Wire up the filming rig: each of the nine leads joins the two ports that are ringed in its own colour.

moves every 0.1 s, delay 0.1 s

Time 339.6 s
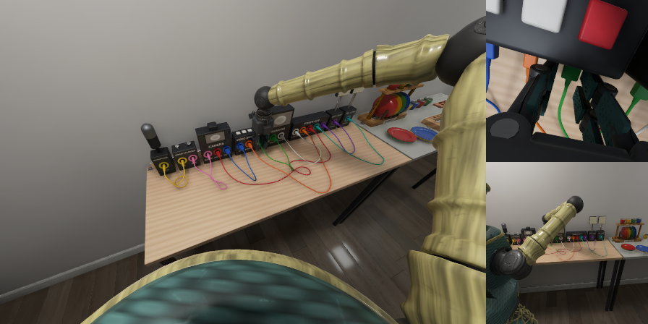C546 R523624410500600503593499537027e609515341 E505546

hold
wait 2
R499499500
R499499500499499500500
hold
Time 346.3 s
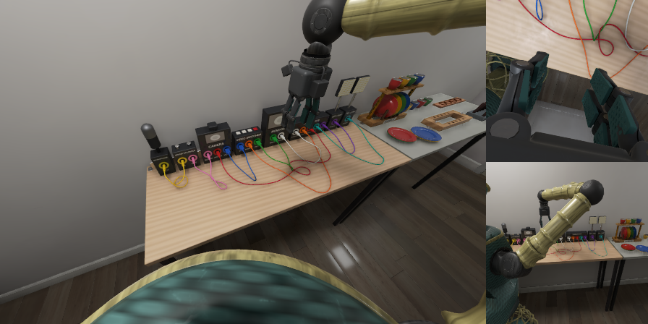C546 R543563362500600500593500537056e640490294 E505546

done
